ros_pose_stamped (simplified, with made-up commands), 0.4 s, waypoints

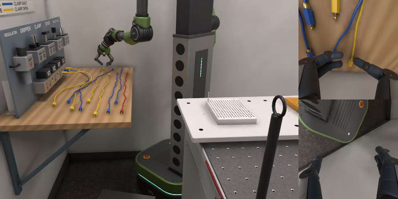R 5 -217 624, 37 16 -92, 78 48 40, 126, tips 0 -75 146, 12 74 147, -12 74 147. L 507 202 902, 17 -9 -98, 64 77 4, 22, tips 0 20 130, 12 -19 131, -12 -19 131. Base. Camera -998 1221 1346, 67 -65 -37, -70 -71 -1
right_pose: {position: {x: 0.0053, y: -0.2174, z: 0.6237}, orientation: {x: 0.483, y: 0.851, z: 0.164, w: 0.123}}
right_gripper: {position: 0.1261}
right_thumb: {thumb_x: 0.0000, thumb_y: -0.0749, thumb_z: 0.1456}
right_index: {index_x: 0.0115, index_y: 0.0737, index_z: 0.1467}
right_middle: {middle_x: -0.0115, middle_y: 0.0737, middle_z: 0.1467}
left_pose: {position: {x: 0.5068, y: 0.2020, z: 0.9023}, orientation: {x: 0.339, y: 0.936, z: -0.013, w: 0.096}}
left_gripper: {position: 0.0220}
left_thumb: {thumb_x: 0.0000, thumb_y: 0.0200, thumb_z: 0.1299}
left_index: {index_x: 0.0115, index_y: -0.0189, index_z: 0.1307}
left_middle: {middle_x: -0.0115, middle_y: -0.0193, middle_z: 0.1305}
base: {forward: 0.0000, left: 0.0000, turn_left: 0.000}

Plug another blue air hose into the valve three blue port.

right_thumb: {thumb_x: 0.0000, thumb_y: -0.0748, thumb_z: 0.1456}
right_index: {index_x: 0.0115, index_y: 0.0736, index_z: 0.1468}
right_middle: {middle_x: -0.0115, middle_y: 0.0736, middle_z: 0.1468}
left_pose: {position: {x: 0.4975, y: 0.1414, z: 0.8943}, orientation: {x: 0.478, y: 0.869, z: -0.059, w: 0.114}}
left_gripper: {position: 0.0221}
left_thumb: {thumb_x: 0.0000, thumb_y: 0.0201, thumb_z: 0.1298}
left_index: {index_x: 0.0115, index_y: -0.0192, index_z: 0.1309}
left_middle: {middle_x: -0.0115, middle_y: -0.0197, middle_z: 0.1305}
